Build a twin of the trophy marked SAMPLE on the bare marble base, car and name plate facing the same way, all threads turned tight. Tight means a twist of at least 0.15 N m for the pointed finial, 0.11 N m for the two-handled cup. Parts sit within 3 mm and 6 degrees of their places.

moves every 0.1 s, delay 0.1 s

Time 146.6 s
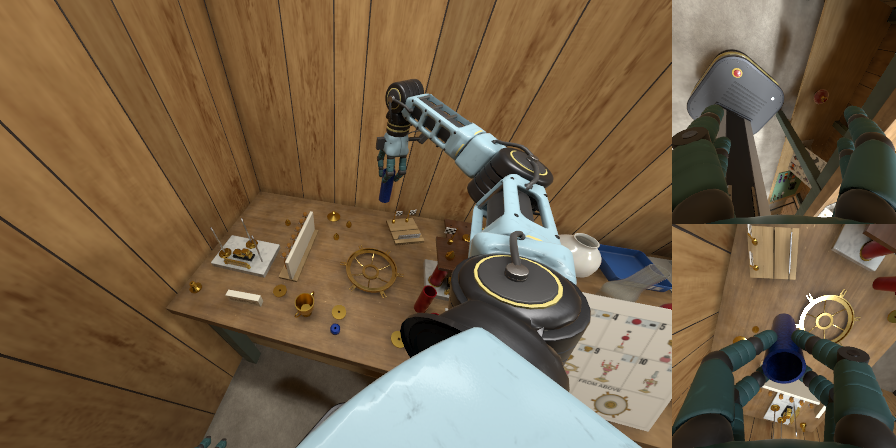C545 R541600398500600500517500401013t519486630i519515630m481515631r481485630e581560329 L436670235521592533504466594112t519566631i519434631m481434631r481566631e471612154 E458545

B545554551
B543552549
B541548547
B538544543
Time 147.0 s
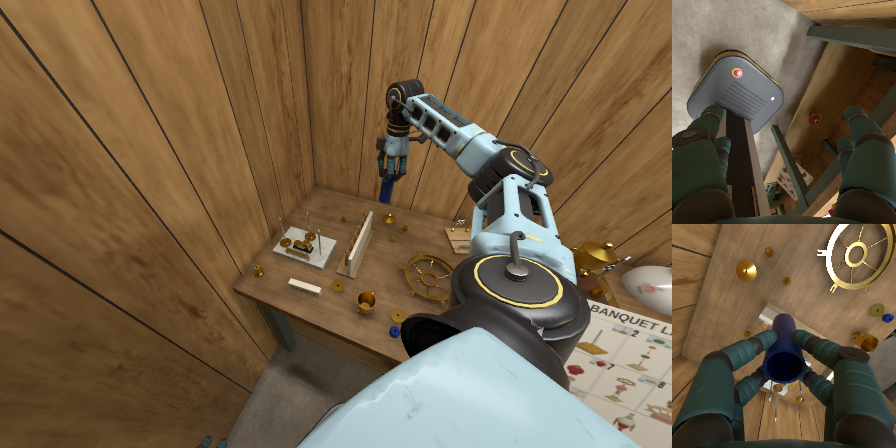C545 R541600398500600501517500401013t519486630i519515630m481515631r481485630e580560329 L436670235521592533504466594112t519566631i519434631m481434631r481566631e471612154 E458545

Rt499509497i501483492m501482492r501518492 B535540539
B531537535
B527532531
B523526526
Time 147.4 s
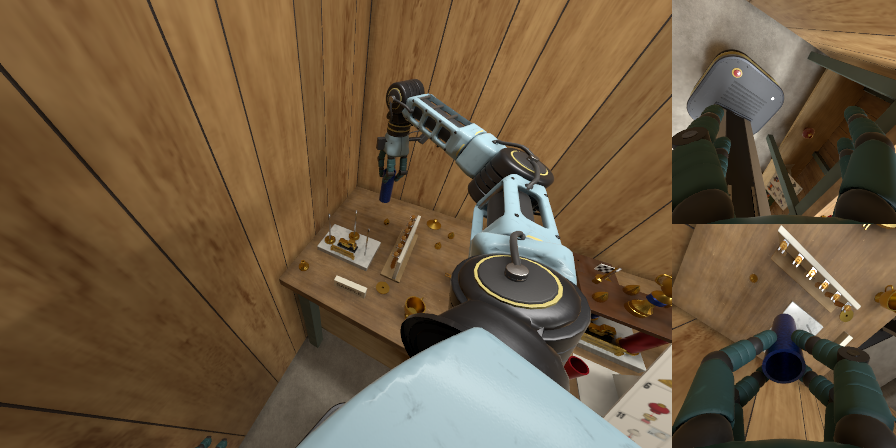C545 R541600398500600501517500401013t518486630i519515630m481515630r481485630e579560330 L437670235521592533504466594112t519566631i519434631m481434631r481566631e470612154 E458545

Ri501483493m501482492r501518492 B518521521
B514516515
B509510510
hold
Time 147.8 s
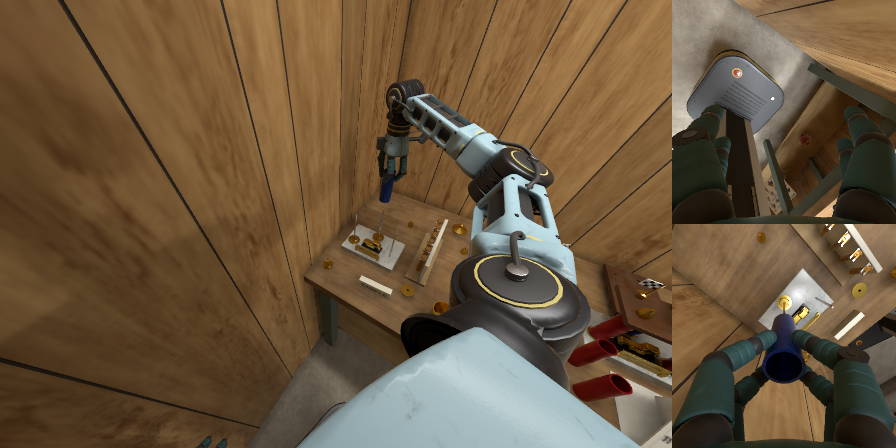C545 R541600398500600501517501401013t518486630i519515630m481515630r481485630e576560331 L437670235521592533504465594112t519566631i519434631m481434631r481566631e470612154 E458545

hold
hold
R501503499
R499507498500499500500
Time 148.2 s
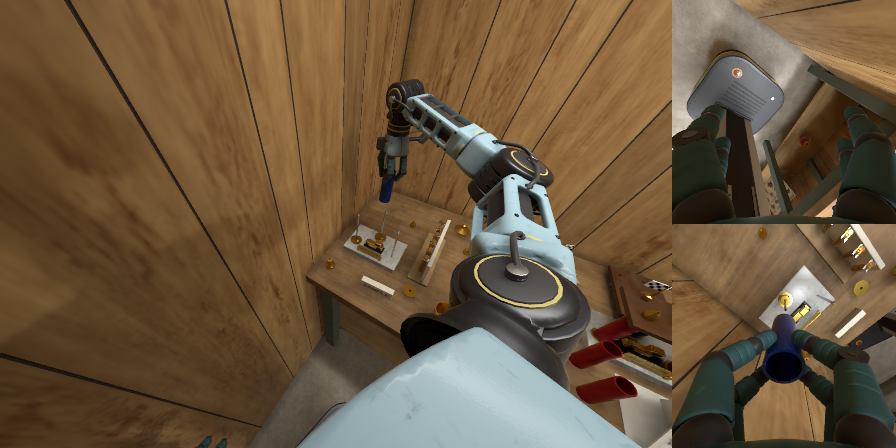C545 R541600398500600501517501401013t518486630i519515630m481515630r481485630e574560331 L436670235520592533504466594112t519566631i519434631m481434631r481566631e468612154 E458545

R500514497500498500500
R502519497500498500500
R504519497500498500500
R503515497500498500500
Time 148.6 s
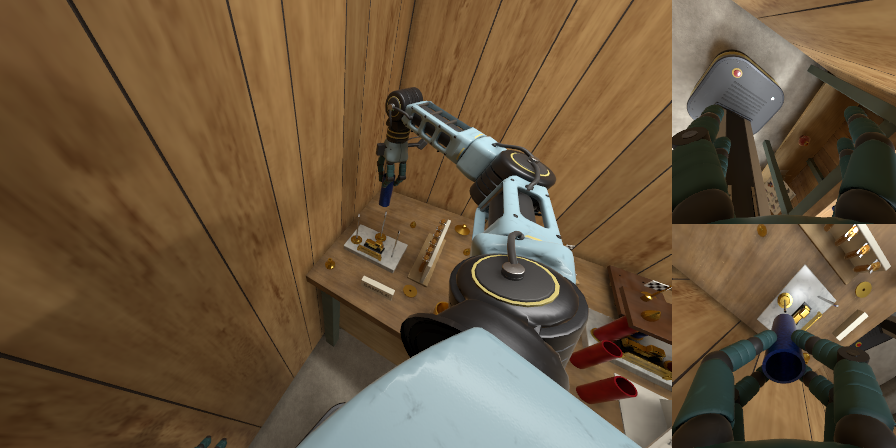C545 R541605398500600500519500402013t518486630i519515630m481515630r481485630e576561330 L436670235521592533504466594112t519566631i519434631m481434631r481566631e468612154 E458545

R502509498
R500503498
hold
hold
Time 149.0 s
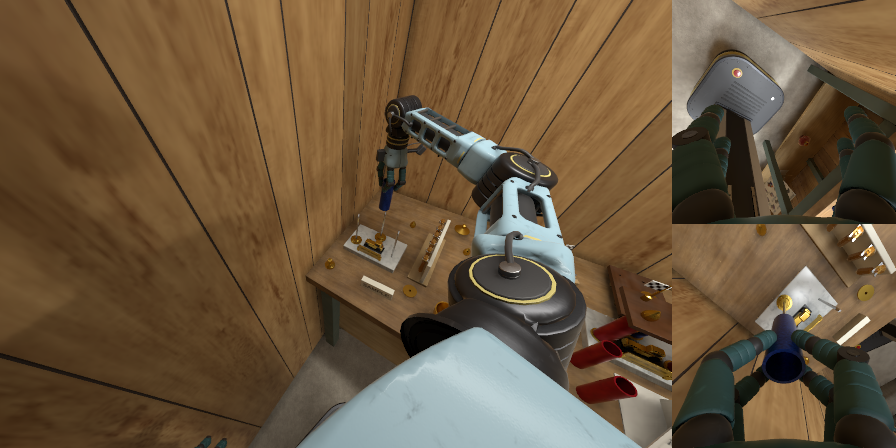C545 R542608398500600500520500402013t518486630i519515630m481515630r481485630e576561330 L436670235521592533504466594112t519566631i519434631m481434631r481566631e468612154 E458545

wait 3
R499499499
R498499498
hold
hold
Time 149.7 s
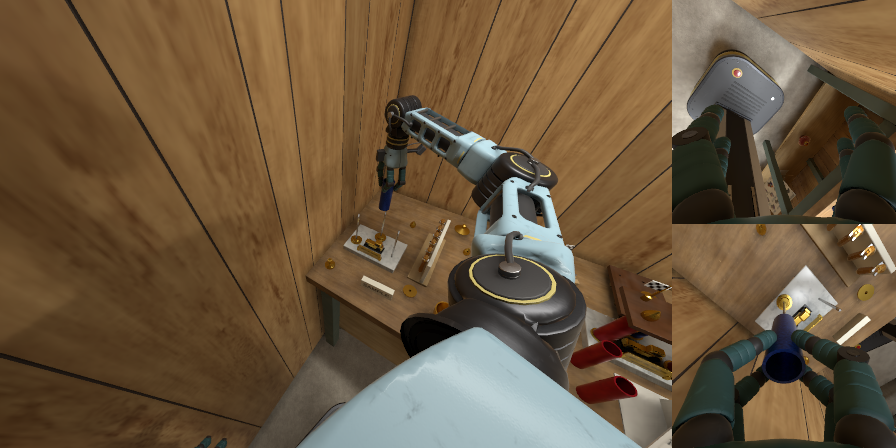C545 R541608398500600500520500402013t518486630i519515630m481515630r481485630e576561330 L436670235521592533504466594112t519566631i519434631m481434631r481566631e468612154 E458545

hold
R504504499
R507511500
R509526500
R507540500
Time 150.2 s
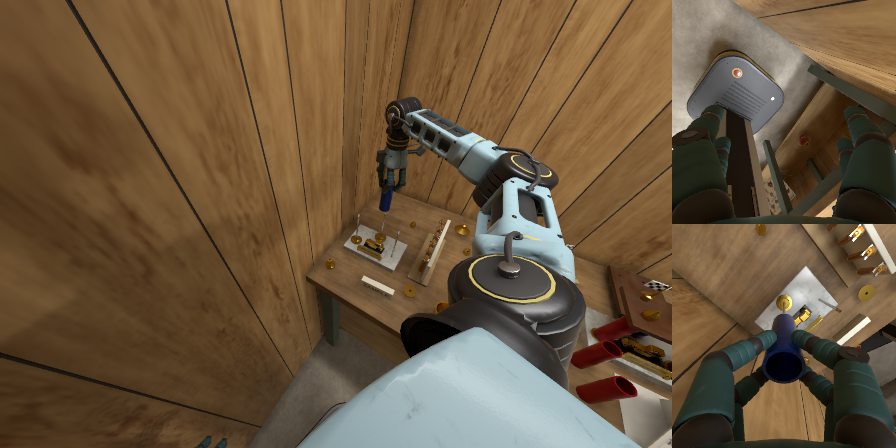C545 R542610398500600500520500402013t518486630i519515630m481515630r481485630e577562329 L436670235521592533504466594112t519566631i519434631m481434631r481566631e468612154 E458545

R505553500
R502560499
R501561499
R500557498
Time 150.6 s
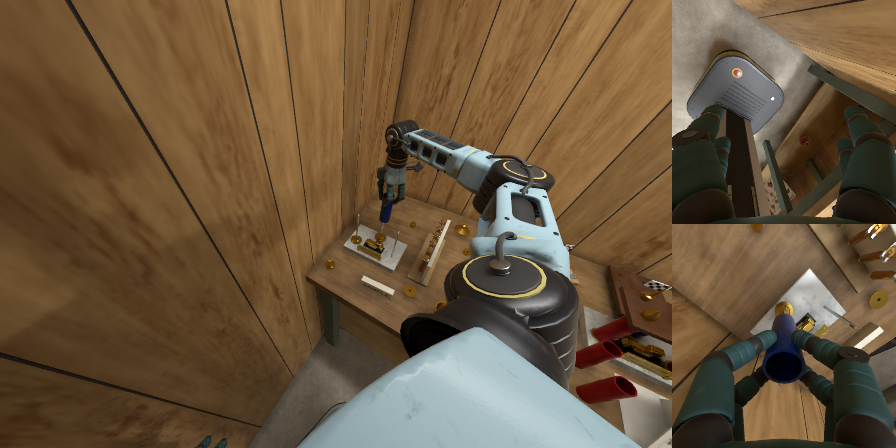C545 R544626398500600500520500402013t518486630i519515630m481515630r481485630e576565329 L436670235521592533504466594112t519566631i519434631m481434631r481566631e468612154 E458545

R500544498
R500531498
R500516498
hold
